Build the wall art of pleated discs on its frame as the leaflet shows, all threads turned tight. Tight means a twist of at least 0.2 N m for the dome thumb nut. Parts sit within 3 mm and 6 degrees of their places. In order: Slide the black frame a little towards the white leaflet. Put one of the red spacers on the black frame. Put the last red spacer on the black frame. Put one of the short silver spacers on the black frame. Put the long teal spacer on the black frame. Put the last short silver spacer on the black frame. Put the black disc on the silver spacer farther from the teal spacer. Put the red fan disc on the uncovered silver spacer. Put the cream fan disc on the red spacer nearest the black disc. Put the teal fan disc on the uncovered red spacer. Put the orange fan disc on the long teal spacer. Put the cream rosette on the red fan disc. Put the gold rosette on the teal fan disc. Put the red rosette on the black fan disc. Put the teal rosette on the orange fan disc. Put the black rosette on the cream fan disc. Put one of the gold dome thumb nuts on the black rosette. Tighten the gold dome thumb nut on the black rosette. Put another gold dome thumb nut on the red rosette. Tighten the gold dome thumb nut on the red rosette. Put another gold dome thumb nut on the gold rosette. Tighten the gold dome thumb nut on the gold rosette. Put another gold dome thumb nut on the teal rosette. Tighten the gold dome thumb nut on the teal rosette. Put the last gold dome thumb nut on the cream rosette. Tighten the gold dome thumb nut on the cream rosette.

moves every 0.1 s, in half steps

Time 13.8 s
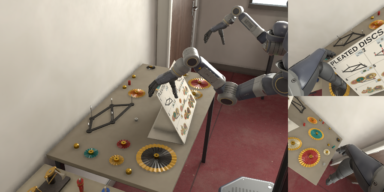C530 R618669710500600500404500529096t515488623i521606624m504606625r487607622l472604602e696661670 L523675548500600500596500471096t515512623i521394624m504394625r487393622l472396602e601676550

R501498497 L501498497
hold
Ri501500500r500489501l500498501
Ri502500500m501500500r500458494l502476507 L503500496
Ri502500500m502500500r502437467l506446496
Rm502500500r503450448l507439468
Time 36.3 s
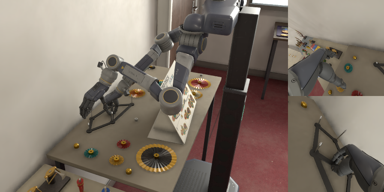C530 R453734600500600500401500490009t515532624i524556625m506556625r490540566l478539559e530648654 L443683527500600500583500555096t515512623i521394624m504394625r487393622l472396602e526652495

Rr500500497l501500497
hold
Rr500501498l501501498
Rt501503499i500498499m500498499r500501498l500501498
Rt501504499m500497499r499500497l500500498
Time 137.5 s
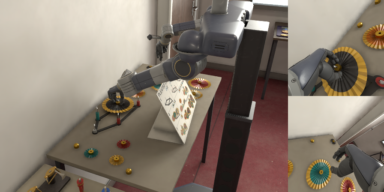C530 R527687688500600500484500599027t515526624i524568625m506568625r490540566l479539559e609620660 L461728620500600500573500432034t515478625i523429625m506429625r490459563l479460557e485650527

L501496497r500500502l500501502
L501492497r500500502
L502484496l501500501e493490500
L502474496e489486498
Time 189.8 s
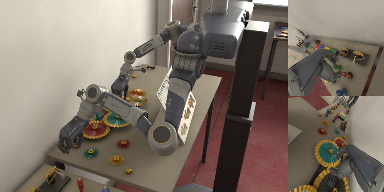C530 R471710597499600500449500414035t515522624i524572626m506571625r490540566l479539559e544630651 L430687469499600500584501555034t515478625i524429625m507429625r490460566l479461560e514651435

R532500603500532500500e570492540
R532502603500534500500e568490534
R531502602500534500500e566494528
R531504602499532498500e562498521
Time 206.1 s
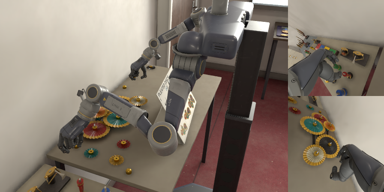C530 R493704644500600500407500462019t516522606i517570607m506543574r490540565l479540559e582615664 L430686469499600500584501555034t515478625i524429625m507429625r490460566l479461560e514651435

R538508602500524500500t501500501i500501501m500500501r500500501l500499501e555518497
R530512603500528500500e538514496
R524514602500532500500
R522518598502536499500
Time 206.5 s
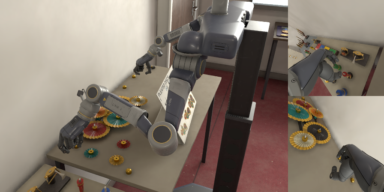C530 R499707667500600499401499484019t517523607i517570608m506544574r490540566l479539560e592619664 L430687469499600500584501555034t515478625i524429625m507429625r490460566l479461560e514651435

R528520589502538499500
R536520584500538500500e515502497
R550520579500538500500e518498498
R564520575500538500500e530500495
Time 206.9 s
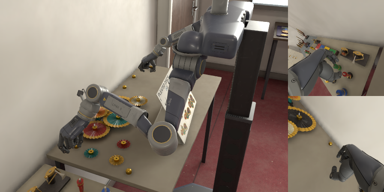C530 R508712686500600499401500513019t517523607i517571608m506544574r490540566l479539560e596620663 L430687469499600500584501555034t515478625i524429625m507429625r490460566l479461560e514651435

R576520572502536499500e538504492
R583520567502532499500e544506487
R589518561500528500500e543510486
R592516559500528500500
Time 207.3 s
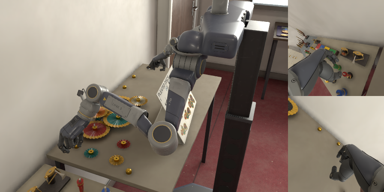C530 R527716701500600499407500537019t517523607i517571608m506544574r490540566l479539560e606622660 L430686469499600500584501555034t515478625i524429625m507429625r490460566l479461560e514651435

R594514555500526500500
R595514552502524499500
R596512551502522499500e542520477
R599514547500520500500e536522478
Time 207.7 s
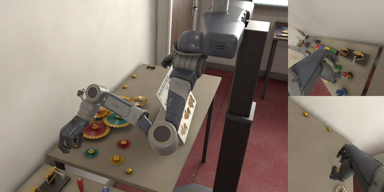C530 R545719711500600499414500551019t517523607i517571608m506544574r490540566l479539560e616627655 L430687469499600500584501555034t515478625i524429625m507429625r490460566l479461560e514651435

R599512547500520500500e532524476
R597510546500518500500e526524478
R591510540500516500500
R581508535502514499500
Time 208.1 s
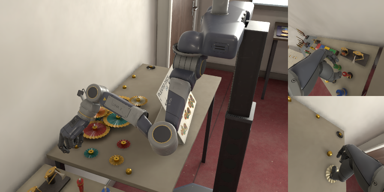C530 R568722722500600499423500564019t517523607i517571608m506544574r490540566l479539560e623632650 L430687469499600500584501555034t515478625i524429625m507429625r490460566l479461560e514651435

R564506527502510499500
R545504518500508500500
R524500508
hold
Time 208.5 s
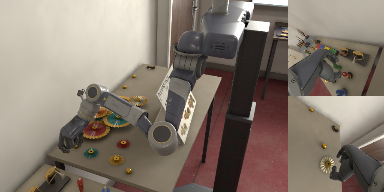C530 R576723726500600499426500567019t517523607i517571608m506544574r490540566l479539560e624635648 L430687469499600500584501555034t515478625i524429625m507429625r490460566l479461560e514651435

hold
hold
hold
R499500498
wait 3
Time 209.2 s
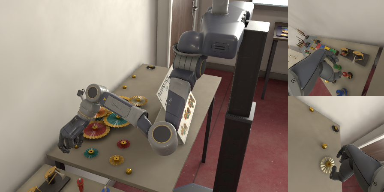C530 R576723726500600499426500567019t517523607i517571608m506544574r490540566l479539560e624635648 L430687469499600500584501555034t515478625i524429625m507429625r490460566l479461560e514651435

R499510498
R499526498
R500542500503500501500
R500550500e474534500
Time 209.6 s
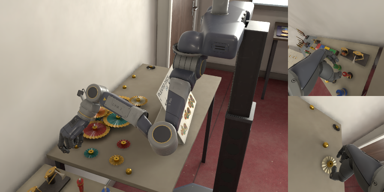C530 R576729726500600500426500567019t517523607i517571608m506544574r490540566l479539560e621640647 L430687469499600500584501555034t515478625i524429625m507429625r490460566l479461560e514651435

R499544498e473528503
R502532499
R502520499
R502512499
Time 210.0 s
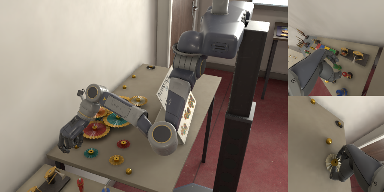C530 R576737726500600500426500568019t517523607i517571608m506544574r490540566l479539560e617645648 L430687469499600500584501555034t515478625i524429625m507429625r490460566l479461560e514651435

R502506499
hold
hold
Rt500504500i500496500
Rt500505500i500495500
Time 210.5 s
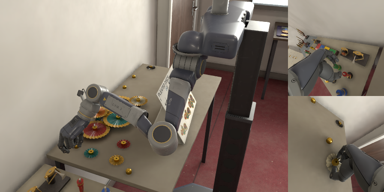C530 R576737726500600501426500567018t517524607i517570608m506544574r490540566l479539560e616646648 L430687469499600500584501555034t515478625i524429625m507429625r490460566l479461560e514651435

hold
Rt500503500i501495500
Ri501495500
Rt500502500i500495500
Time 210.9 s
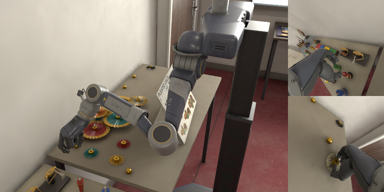C530 R576738726500600501426500567011t517528607i518564608m506543574r490540566l479539560e616646647 L430687469499600500584501555034t515478625i524429625m507429625r490460566l479461560e514651435

Rt500499499i500499499
Rt500502498i500498498m500500498r500500498l500501498
Rt501505497i501496497m500500497r500500497l501500497
Rm500500497l501500497
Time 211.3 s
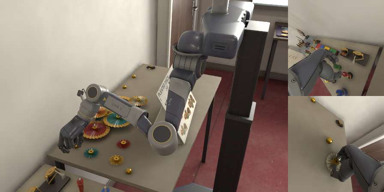C530 R576738726500600500426500567010t517529606i518563607m506544573r490540564l479539558e616646647 L430687469499600500584501555034t515478625i524429625m507429625r490460566l479461560e514651435

Rt500505498i501493498m500500497r500500497l501501497
Rm500500497r500500497l501500497
Rt500505498m500500497l500500498
Rm500500497r500500497l500500498
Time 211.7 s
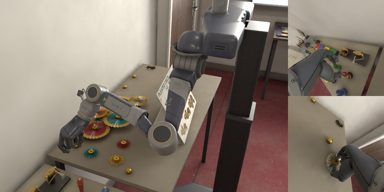C530 R576737726500600501426500567009t518529606i518563608m506544569r491540561l479539555e616646647 L430687469499600500584501555034t515478625i524429625m507429625r490460566l479461560e514651435

hold
Rm500500497r500501497l500501498
Re499508496
Rm500500497r499501498l500501498e499516491
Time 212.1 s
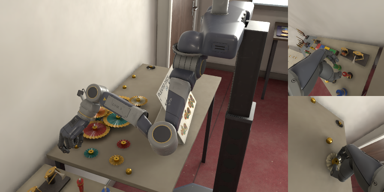C530 R576737726500600501426500567009t518529607i518563608m506544565r491541557l479540552e616647647 L430687469499600500584501555034t515478625i524429625m507429625r490460566l479461560e514651435

Re498518489
hold
Rm500501499r500502499l500501499
hold
hold
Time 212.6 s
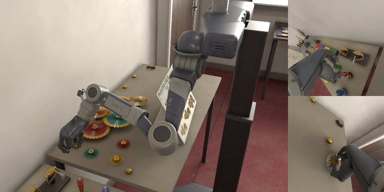C530 R576737726500600501426500567010t518529607i518563608m506544563r490542556l478542551e616649646 L430687469499600500584501555034t515478625i524429625m507429625r490460566l479461560e514651435

R493484497
R482468495
R460460490499498498500
R436458483499496498500
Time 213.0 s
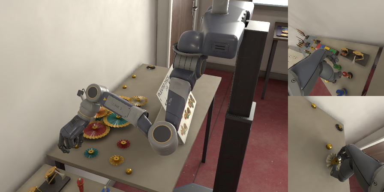C530 R569731725501600500425500567010t518529607i518563608m506545563r490543556l478542551e618645647 L430687469499600500584501555034t515478625i524429625m507429625r490460566l479461560e514651435

R416456474500496500500
R410454469501496502500
R409452464498494501500
R409452460498494501500
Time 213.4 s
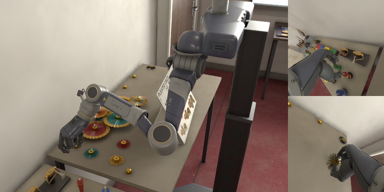C530 R549721718500600500423500564010t518529607i518563608m506545563r490543556l478542551e617635652 L430687469499600500584501555034t515478625i524429625m507429625r490460566l479461560e514651435

R410454454500496500500
R412456450500494500500e459430536
R414458446499494503500e448426534
R416460443499494503500e444434528
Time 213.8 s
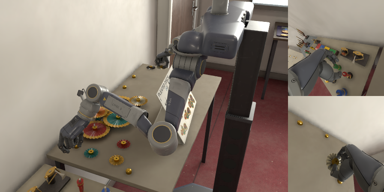C530 R529712707500600500420500560010t518529607i518563608m506545563r490543556l478542551e609619659 L430686469499600500584501555034t515478625i524429625m507429625r490460566l479461560e514651435

R419460439498494501500e454464518
R421462435498494501500e464482512
R421464432500494500500
R424464428500494500500
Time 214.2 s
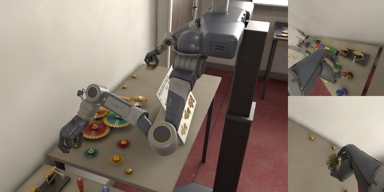C530 R512704693500600500417500555010t518529607i518563608m506545563r490543556l478542551e600612663 L430687469499600500584501555034t515478625i524429625m507429625r490460566l479461560e514651435

R428470423498494501500
R429472422498494501500e455498508
R431474418500492500500e451498509
R435474416500492500500e449502507
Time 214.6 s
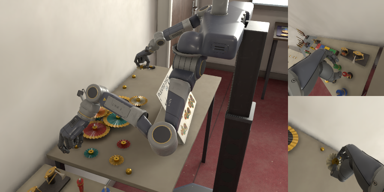C530 R496699675500600500414500551010t518529607i518563608m506545563r490543556l478542551e590612664 L430687469499600500584501555034t515478625i524429625m507429625r490460566l479461560e514652435

R438478414500492500500e447508504 Le498500501
R440480413500490500500e441508501
R442484409500490500500e437510499 Le499502503
R444486408501492502500e435508495
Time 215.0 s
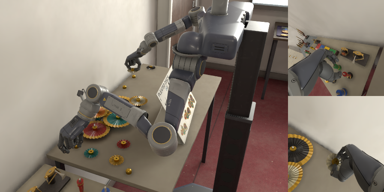C530 R484695658501600500411501545010t518529607i518563608m506545563r490543556l478542551e578613664 L430687469499600500584501555034t515478625i524429625m507429625r490460566l479461560e514652435

R445490407498492501500t499504498i502492496e432510492
R447492406498490501500e429514487
R450494403500490500500e426512482
R452496402500490500500e425512478
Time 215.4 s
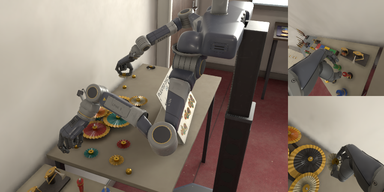C530 R470693634500600500408500538009t517529607i519563608m506545563r490543556l478542551e562616662 L430687469499600500584501555034t515478625i524429625m507429625r490460566l479461560e514652436

R452498402500490500500e421514471
R455502403500490500500e422516465
R455504403501488502500e422516458
R457508402501488502500e427518455
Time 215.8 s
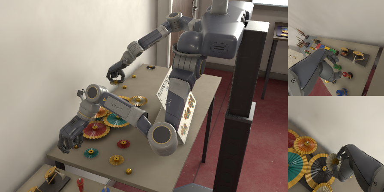C530 R459694613500600500405500530009t517529607i519563608m506545563r490543556l478542551e545619654 L430687469499600500584501555034t515478625i524429625m507429625r490460566l479461560e514652436

R459512402498490501500e427518448
R459516402498490501500e431520443
R459518402500488500500e434522436
R460522404500486500500e438520431
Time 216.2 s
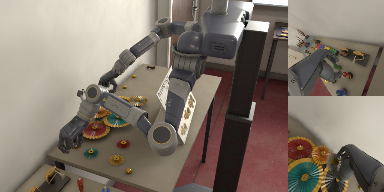C530 R450698591501600500402501522009t517529607i519563608m506545563r490543556l478542551e530623642 L430687469499600500584501555034t515478625i524429625m507429625r490460566l479461560e514652436

R461528406499488503500e445524428
R463532407499488503500e448528422
R464538409498488501500e456530419
R464544413498488501500e464534416
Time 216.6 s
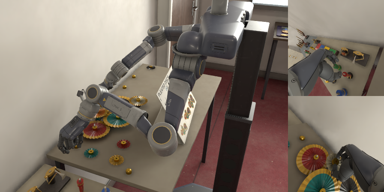C530 R440707570501600500401501513009t517529607i519563608m506545563r490543556l478542551e519629625 L430687468499600500584501555034t515478625i524429625m507429625r490460566l479461560e514652436

R468550426501488502500e472532418
R475552440501490502500e481532424
R485546462498494501500e489528443
R492538481498496501500
